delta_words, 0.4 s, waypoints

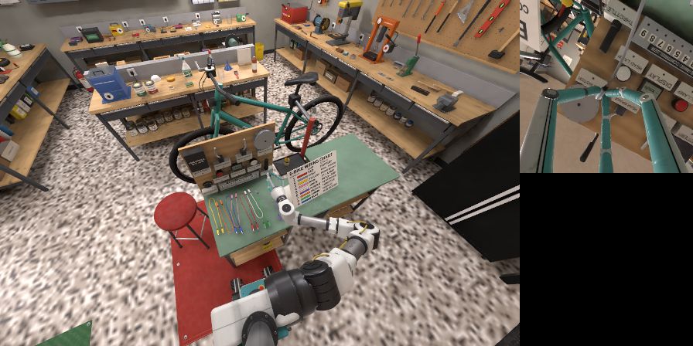R 49 887 645, -30 16 94, -95 0 -30, 5, tips 0 -18 198, 4 2 200, -4 1 199. Base. Camera 1167, -1 80 59, 100 1 0

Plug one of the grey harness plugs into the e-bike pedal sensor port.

R left 11 up 102 away 48 tipnear 2 tipright 1 open 10t500510497i482490491m518491491 B500500500
